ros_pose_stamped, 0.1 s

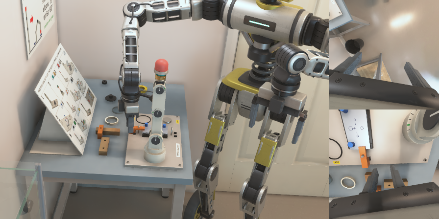R 426 -314 78, 0 1 -100, 71 70 1, 31. L 529 235 353, 0 0 -100, 0 100 0, 110. Base. Camera 1469 452 936, -74 -44 -51, -55 83 8
right_pose: {position: {x: 0.4258, y: -0.3139, z: 0.0779}, orientation: {x: -0.385, y: -0.923, z: -0.004, w: 0.003}}
right_gripper: {position: 0.0314}
left_pose: {position: {x: 0.5285, y: 0.2352, z: 0.3526}, orientation: {x: 0.000, y: -1.000, z: 0.000, w: 0.000}}
left_gripper: {position: 0.1100}
base: {forward: 0.0000, left: 0.0000, turn_left: 0.000}

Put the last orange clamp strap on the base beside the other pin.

right_pose: {position: {x: 0.4526, y: -0.3072, z: 0.0778}, orientation: {x: -0.311, y: -0.950, z: -0.004, w: 0.004}}
right_gripper: {position: 0.0313}
left_pose: {position: {x: 0.5280, y: 0.2348, z: 0.3531}, orientation: {x: 0.000, y: -1.000, z: 0.000, w: 0.000}}
